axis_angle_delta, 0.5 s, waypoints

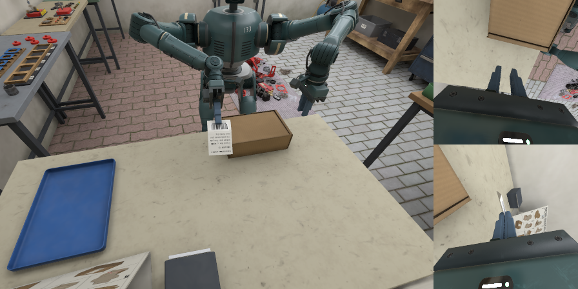R 626 -74 175, 90 7 -43, 42 4 91, 0. L 525 242 142, 0 1 -100, -98 -20 0, 20. Base. Camera 1141 -86 618, -68 1 -73, 1 100 1

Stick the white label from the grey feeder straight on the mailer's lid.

right position: -11.7 11.6 -0.2; rotation: 0.07 -0.02 1.00 7.0; gripper: 0.0
left position: 0.0 0.0 0.0
base: 0.0 0.0 0.0
